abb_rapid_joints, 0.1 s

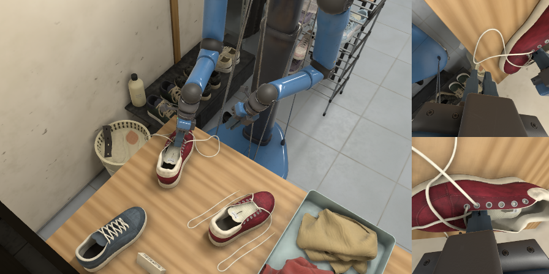R joints -19 2 101 -9 -78 -103, 530 -97 879, 45 0 -90, 76 53 38, 3. L joints -19 -20 125 20 -80 62, 358 41 908, 28 -45 -85, 59 -62 52, 13. Torso joints 739. Base. Camera 1162 424 2039, -50 -31 -81, -55 84 2
T_ROB_R: MoveAbsJ [-18.8,2.4,100.8,-8.7,-78.2,-103.0], vmax, fine, tool0;
T_ROB_R: g_MoveTo 3.0;
T_ROB_L: MoveAbsJ [-19.1,-19.9,125.1,19.8,-79.8,61.7], vmax, fine, tool0;
T_ROB_L: g_MoveTo 12.6;
Set_torso [739.2];
Set_base [0.0,0.0,0.0];

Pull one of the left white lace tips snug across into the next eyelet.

T_ROB_R: MoveAbsJ [-23.5,1.6,100.5,-19.2,-76.6,-96.5], vmax, fine, tool0;
T_ROB_R: g_MoveTo 4.3;
T_ROB_L: MoveAbsJ [-19.0,-19.9,125.1,19.8,-79.8,61.7], vmax, fine, tool0;
Set_base [0.0,0.1,0.0];
